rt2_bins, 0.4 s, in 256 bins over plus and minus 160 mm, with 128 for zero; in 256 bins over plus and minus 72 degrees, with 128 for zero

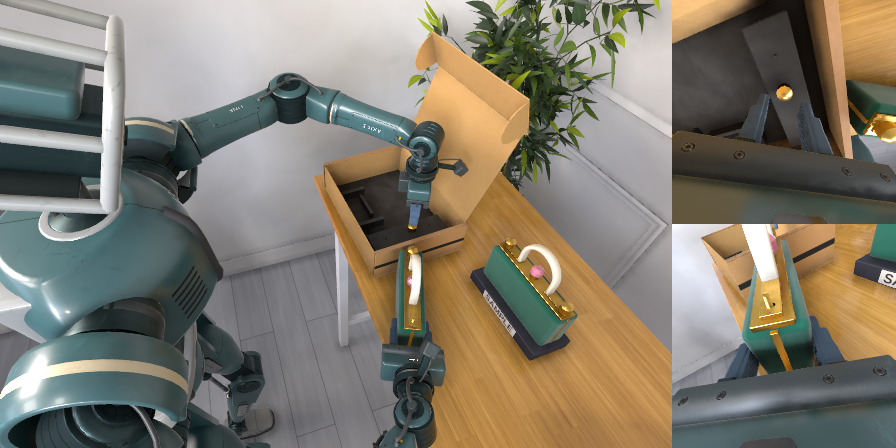R 494 -68 52, 31 90 -31, 95 -32 0, 52. L 588 186 107, 1 0 -100, -39 -92 0, 35. Base. Camera 285 -415 777, 12 67 -73, 98 -21 -2

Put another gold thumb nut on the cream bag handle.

0 128 128 128 128 128 128 158 128 129 122 128 128 131 175 128 128 128
